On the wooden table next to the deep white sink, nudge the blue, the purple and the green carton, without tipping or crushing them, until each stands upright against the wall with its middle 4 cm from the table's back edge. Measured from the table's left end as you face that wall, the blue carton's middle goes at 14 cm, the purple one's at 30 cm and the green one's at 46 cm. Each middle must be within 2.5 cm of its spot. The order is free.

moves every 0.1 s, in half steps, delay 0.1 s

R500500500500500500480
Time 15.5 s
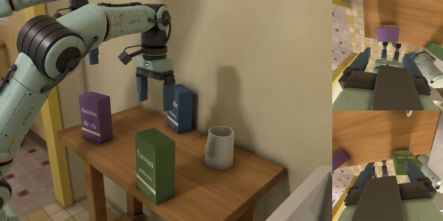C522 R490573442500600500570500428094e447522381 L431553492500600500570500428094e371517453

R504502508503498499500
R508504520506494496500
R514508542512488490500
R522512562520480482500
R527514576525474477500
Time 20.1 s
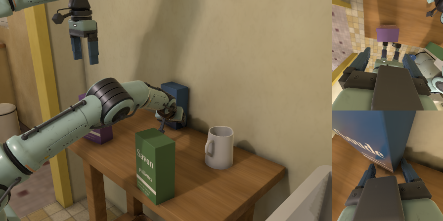C522 R505621523518565574597500477074e463560415 L431553492500600500570500428094e371517453

R443500568500500500500
R440500565500502500500
R437500560500504500500
R436500557500506500500
R431498553500506500500
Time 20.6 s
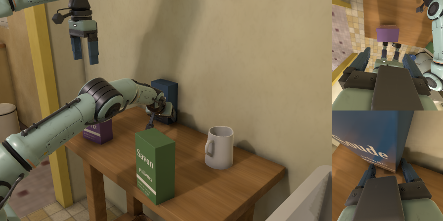C522 R495621534519565574597500475075e454562425 L431553492500600500570500428094e371517453

R430498551500508500500
R429498546
R436500540502506501500
R448500532502504501500
R460500521
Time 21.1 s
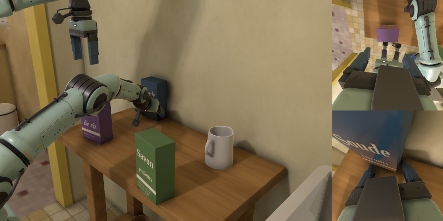C522 R483621543523564573595500470074e444562433 L431553492500600500570500428094e371517453

R474500514499502502500
hold
hold
hold
hold
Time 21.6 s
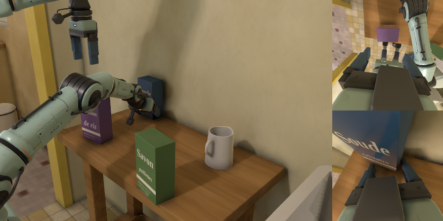C522 R480621544524565572595500469074e441561434 L431553492500600500570500428094e371517453

hold
R503496491 L497510497503498499462
R505490481498500499520 L491524490506496496500
R511484466497500501500 L484546479513492488500
R516478452495502502500 L478568468520486482500
R521468433492502504500 L472584462526484476500
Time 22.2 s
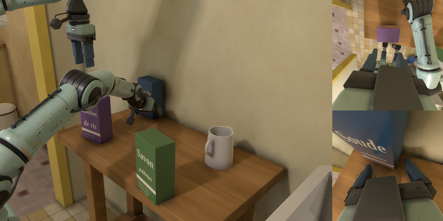C522 R481619540524565572595500469094e442557432 L429558490505600505572500431056e361514452

R528460414489502502500 L471594457529482473500
R533452395486504503500 L472598455531482473500
R538446382483504504500 L474594454531484475500
R538442375483504506500 L479576460525488479500
R539440372480504508500 L483556470516492485500
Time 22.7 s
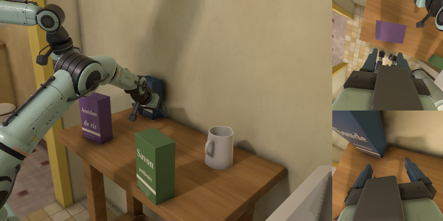C522 R487610521524572565594500466094e446542418 L423576482519595526580501440056e338517466

R538440369480506508500 L489532483510494491500
R541442368479506509500 L495516492
R541440368479506509500
R541440368479506509500
R538440369479506509500
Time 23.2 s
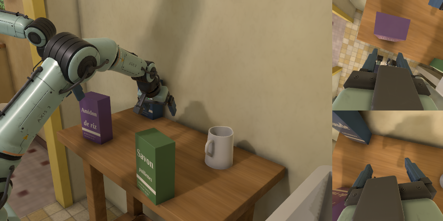C522 R495599496522581555593500463094e448530401 L422580480522593531582500442056e335518469

R538440369479506509500
R538440369480506508500
R540438370480506508500
R540438370480504508500
R539438372482504508500
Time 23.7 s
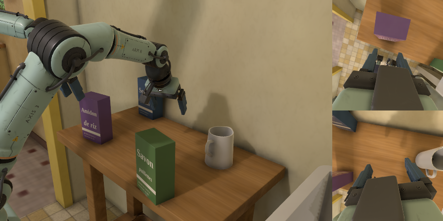C522 R502587471519588543591500459094e447524386 L422580480522593531582500442056e335518468

R536442379485504507500
R532448390487504506500
R525460415490504505500
R519472439492502504500
R511484466
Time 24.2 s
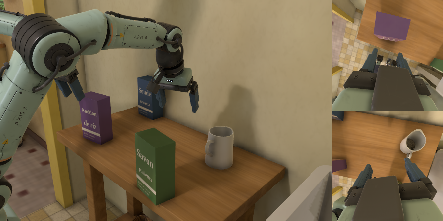C522 R508578451517592535590500457094e446521378 L422580480522593531582500442056e335518468

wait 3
R500500500
hold
L500502500
L500510500
L500522500
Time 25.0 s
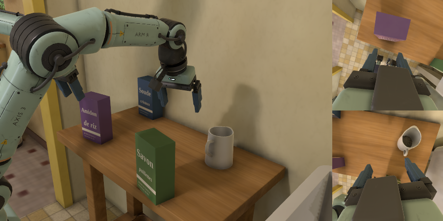C522 R509577449516593534590500457094e446521377 L422580480522593531582500442056e335518468

L501546503501502498500
L502568505
L504588508503502499500
L505602508503502497500
L507608511
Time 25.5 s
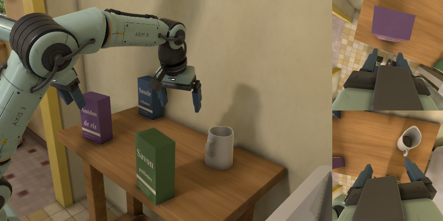C522 R509577449516593534590500457094e446521377 L423591481522592531581500442056e338517466

L507612511503502497500
L508612514503502497500e583476433
L511610517503502497500
L512600519503502497500
L513586522
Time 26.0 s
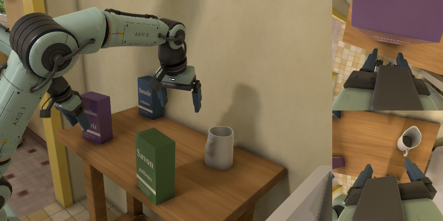C522 R509577449516593534590500457094e446521377 L424612483524591533580500441056e354512453

L514562525
L518540526501504498500
L518520532501512498500
L518508539501522498500
L518502549501532498500
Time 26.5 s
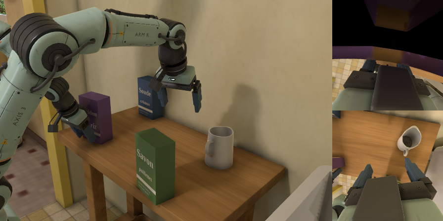C522 R509577449516593534590500457094e446521377 L427622488526591534579500439056e365514450

L521500557501542498500
L524500562503548499500
L528500562503550497500
L529498560503550497500
L530496556501550496500
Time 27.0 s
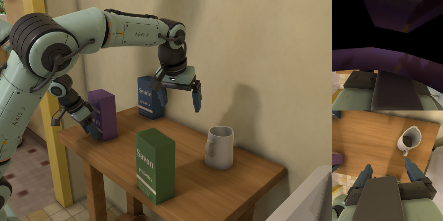C522 R509577449516593534590500457094e446521377 L431623498535590525558500419056e362518464

L534496553501552496500
L537498550501552496500
L543498546501552496500
L550498544501550496500
L562498540500550496500
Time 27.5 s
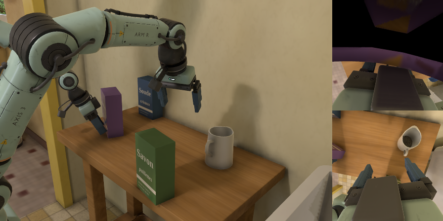C522 R509577449516593534590500457094e446521377 L438622508542590513529500404056e360524476

L573498538500548496500
L585500529500542496500
L595502520502534494500
L601502510502520494500
L604500500500506494500
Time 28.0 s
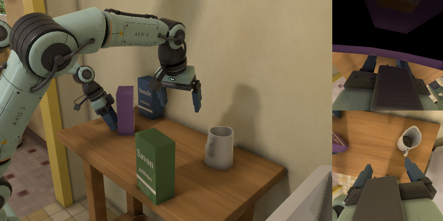C522 R509577449516593534590500457094e446521377 L452622514546589500501500400056e368535485

L605502492500488494500
L603500487501474496500
L600498484501462496500
L594498484501454496500
L588498486501450496500
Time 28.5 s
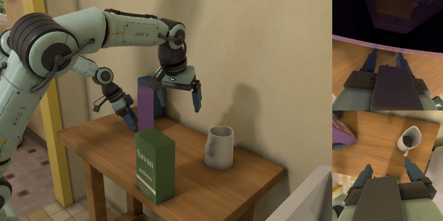C522 R509577449516593534590500457094e446521377 L472622513548587505512499401056e383540481

L581498489501448496500
L575500494503450497500
L573498499503450497500
L573498506503450497500
L574498513503450497500
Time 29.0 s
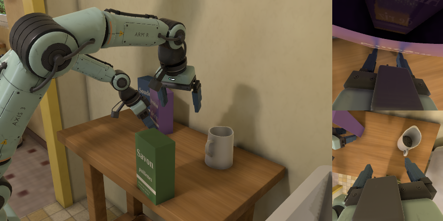C522 R509577449516593534590500457094e446521377 L486622511545587521544500410056e398544469

L572498518503454497500
L567500521503460497500
L553500518503470497500
L537500514503478499500
hold
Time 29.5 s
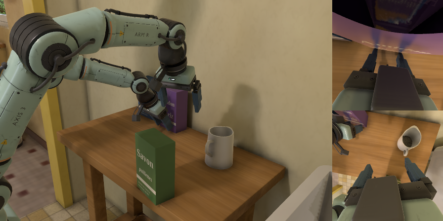C522 R509577449516593534590500457094e446521377 L499622514539586534566500425056e410558463

L511500506501494498500
hold
hold
L499502502500500500500
hold
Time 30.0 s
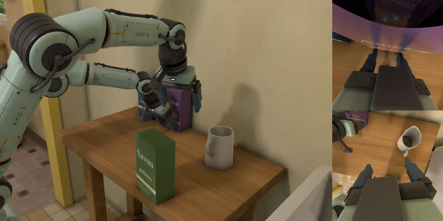C522 R509577449516593534590500457094e446521377 L501622515538585536569500428056e412560462

R498500499500500500462 L499500502
R494500493500502500500 L493494502
R485500482500506500500 L484486503499500502538
R470498461500512500500 L473472503
R453496442500520500500 L461460502497500503500
R438494421500528500500 L445442505496500505500
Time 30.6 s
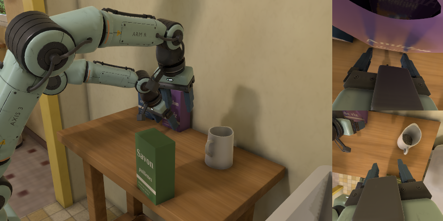C522 R506577446517593534589500454056e442518372 L498620516537585536569500428094e409555463

R424496406500536500500 L427426507493500506500
R417498397500540500500 L414414508493500506500
R414502391498544499500 L403404509493500508500
R415506390497544501500 L399400507492500510500
R416510392499542502500 L397398508490500509500
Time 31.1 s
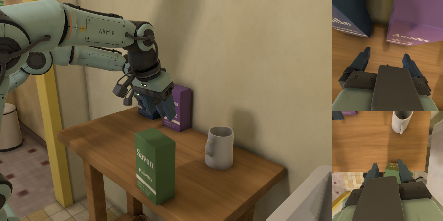C522 R492576428525592528575500434056e429515351 L484605517534588533569500428094e397539464

R422516399499538502500 L396398510490500509500
R430520412500532500500 L398398509490500509500
R447518431498524499500 L405404509492500510500
R462516454499516502500 L414416508
R478510473 L433436507495500507500
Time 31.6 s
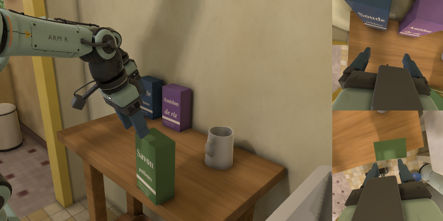C522 R478579410531592522558500419056e416516337 L465585519529592528569500428094e382527465

R490506488499504502500 L454454504
R496502494 L473474503
hold
L496494500
hold
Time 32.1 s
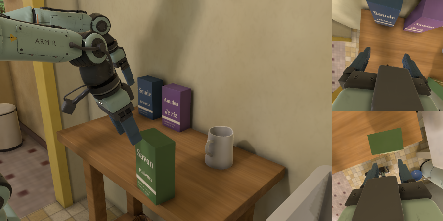C522 R476580408531593521556500417056e414516336 L457578520527593526569500428094e377525465

hold
L500500500
hold
R500508500
R498520499
R499544497501500498500
R497568497
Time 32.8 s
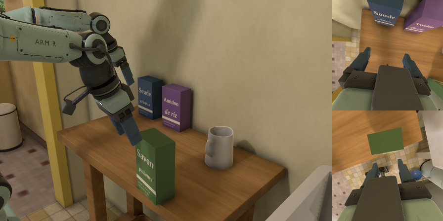C522 R476582408531593521556500417056e414516336 L457578520527593526569500428094e377525465

R498588495501500496500
R500602496
R501610496503500497500
R503612499503498497500
R506612500504498495500
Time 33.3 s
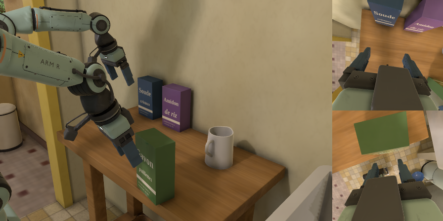C522 R476599407533592522556500417056e416515340 L457578520527593526569500428094e377525465

R509610503
R512602507503500497500
R517588511
R520562514503498499500
R525538518502496501500
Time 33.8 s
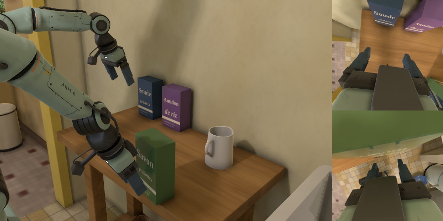C522 R479619408535591523556499417056e426513353 L457578520527593526569500428094e377525465

R532518516500488500500
R541506515500478500500
R546502513500468500500
R555500518501460498500
R558500522501456498500
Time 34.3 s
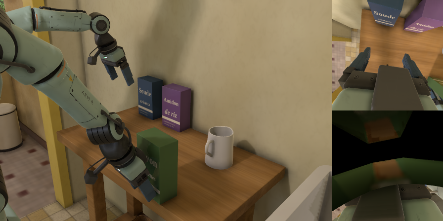C522 R485622411531591527565500424056e432515356 L457578519527593526569500428094e377525465

R503504499500500500500
R501502498
hold
hold
hold
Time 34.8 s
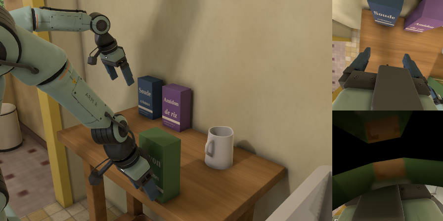C522 R485622411531591527565500424056e432515356 L457578520527593526569500428094e377525465

R506500502500496500500
R515498506500490500500
R530498511500478500500
R542498518500468500500
R553500524501458498500
R559500530501454498500
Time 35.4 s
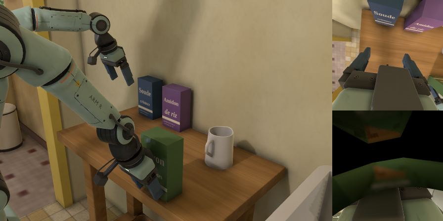C522 R489622412528591530573500432056e436516358 L457578519527593526569500428094e377525465

R560498535501452498500
R558498539501450498500
R556498544503450499500
R552498549503450499500
R549498559503452499500
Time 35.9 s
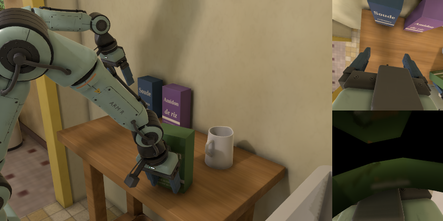C522 R500622418517591537591500458056e444519367 L457578519527593526569500428094e377525465

R545498568503454499500
R538500580503464499500
R530502590503476499500
R519500597501494498500
R510500600500510500500
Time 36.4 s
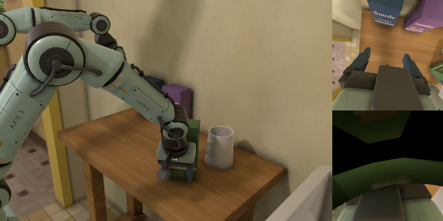C522 R508622431508591541598500482056e452525378 L457578519527593526569500428094e377525465

R505500602500526500500
R503502601500536500500
R504500599501542498500e482510578
R506500594501546498500e475510585
R511500591501548498500
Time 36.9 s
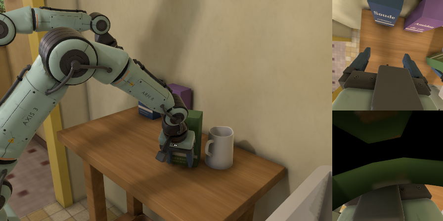C522 R509622450515591539593500464056e450528392 L457578519527593526569500428094e377525465

R517500592503548499500
R527500589501546498500
R535500590501542498500
R544500587501534498500
R552500585501528498500
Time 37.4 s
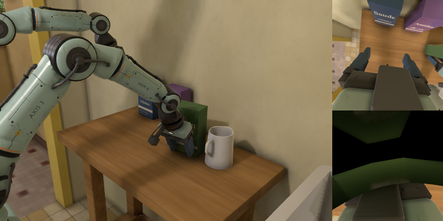C522 R513622467526591533579500438056e446534410 L457578519527593526569500428094e377524465

R559500582501520498500
R561502576500516500500
R560502567
R552500556
R540500542
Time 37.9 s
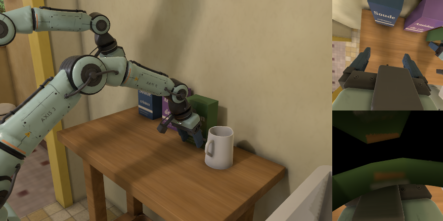C522 R524622482530591529570500429056e450550421 L457578520527593526569500428094e377524465

R527500529
R517502517
R509500510
hold
hold
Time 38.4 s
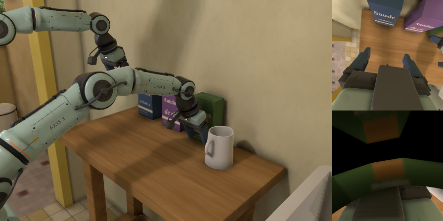C522 R528622487530591529570500429056e453556423 L457578520527593526569500428094e377524465

hold
hold
R495492496
R486482491500502500538
R468464477
R452446463
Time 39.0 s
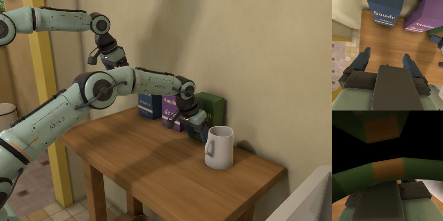C522 R528621486530591529570500428083e452553423 L457578520527593526569500428094e377524465

R437426447500500500500
R429414433e435380440
R429410427e435388429
R435416429e442404427
R450434441e455428436
